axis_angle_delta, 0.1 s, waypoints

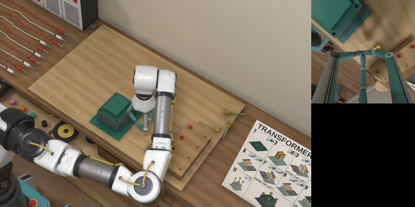R 450 -373 910, 0 -1 -100, 30 -95 1, 3, tips 0 -7 198, 7 4 198, -8 4 199. Base. Camera -334 -905 2343, 51 31 -80, 59 -80 6

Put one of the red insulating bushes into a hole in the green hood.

position: -1.4 6.0 1.1; rotation: 0.30 -0.10 0.95 2.3; gripper: 0.0; thumb: 0.0 0.4 -0.2; index: -0.6 -0.4 -0.3; middle: 0.7 -0.4 -0.3
base: 0.0 0.0 0.0
